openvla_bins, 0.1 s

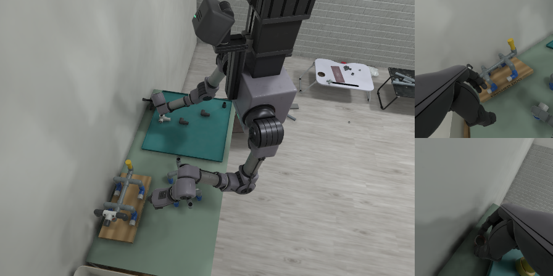R -380 -219 1865, -37 53 76, 0 -82 57, 15, tips 14 21 125, 21 58 127, 5 43 75, -11 40 67, -27 37 60. L -195 279 1218, -5 55 83, 99 11 -2, 55, tips 15 -11 125, 24 -81 125, 5 -82 125, -11 -40 66, -27 -38 59. Base. Camera 1428, 3 -57 -82

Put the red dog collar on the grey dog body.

128 127 127 128 128 128 1 128 128 128 128 126 127 128 128 128 128 128 127 128 128 127 128 128 128 128 128 128 147 128 128 128 128 128 128 128 128 128 128 128 128 128 128 128 128 128 128
